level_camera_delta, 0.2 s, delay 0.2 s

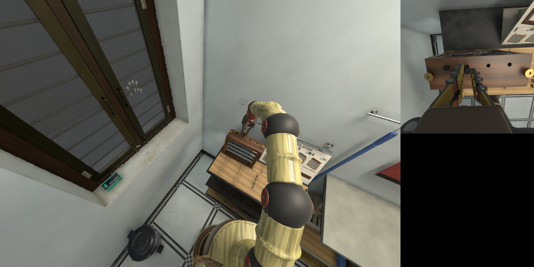R 352 822 676, 3 100 6, 83 1 -55, 15. Base. Camera 1157, 0 77 63, 100 0 0

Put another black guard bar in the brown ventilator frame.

R500507500500500500491 B500500500
